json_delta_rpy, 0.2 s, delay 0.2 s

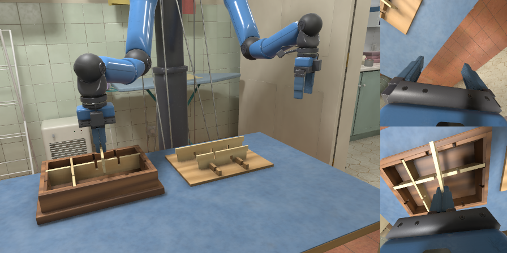R 387 -559 945, -2 1 -100, 27 96 1, 5. L 575 111 1037, 0 0 -100, -28 96 0, 94. Camera 1163 -796 1252, -77 55 -31, 59 81 -3

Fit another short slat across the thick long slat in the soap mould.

{"right": {"position": {"x": 0.2, "y": -2.1, "z": -1.7}, "rotation": {"roll": -0.1, "pitch": -0.3, "yaw": 0.6}, "grip": 0.00}}
